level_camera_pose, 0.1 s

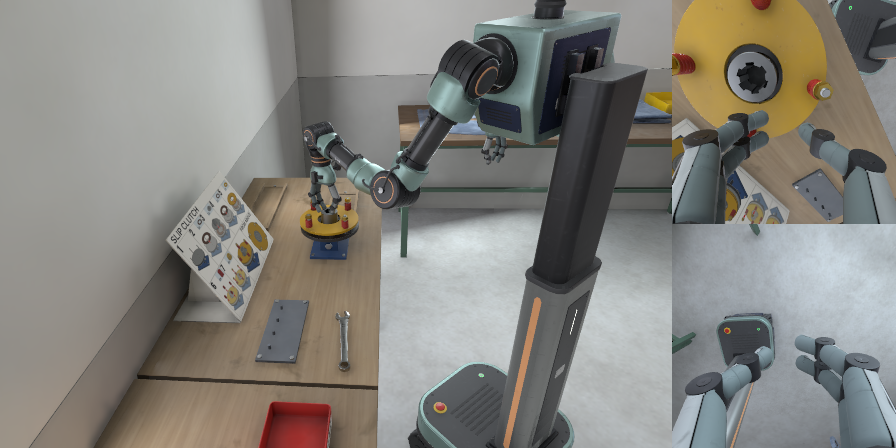R 538 659 1567, 0 100 0, 79 0 61, 22, tips 0 -20 145, 12 19 146, -12 19 147. L -60 676 1270, 4 100 -4, 73 -6 -68, 29, tips 0 23 145, 12 -23 147, -12 -23 147. Base. Camera 1699, -2 50 87, 100 4 0
R634665642500600500579500561022t500500500i500500500m500500500 L485669568504600496573494432029t500500500i500500500m500500500 B500500500

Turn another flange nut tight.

Ri500499499 L481669568503600495597496476029
